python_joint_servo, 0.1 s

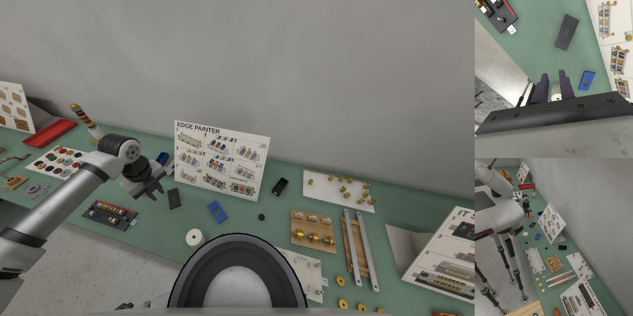R joints -109 95 86 126 84 90 107, 514 278 185, 1 1 -100, 83 -56 1, 21. Torso joints 668. Base. Head 0 49. Camera 248 0 677, 66 0 -75, 0 -100 0
arm.servo_j([-1.899, 1.652, 1.496, 2.199, 1.470, 1.573, 1.862])
arm.gripper.move(0.021)
torso.move(0.668)
base.move(0.000, 0.000, 0.000)
head.move(0.000, 0.852)

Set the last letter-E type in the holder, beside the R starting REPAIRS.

arm.servo_j([-1.814, 1.670, 1.463, 2.308, 1.427, 1.571, 1.761])
head.move(-0.001, 0.851)
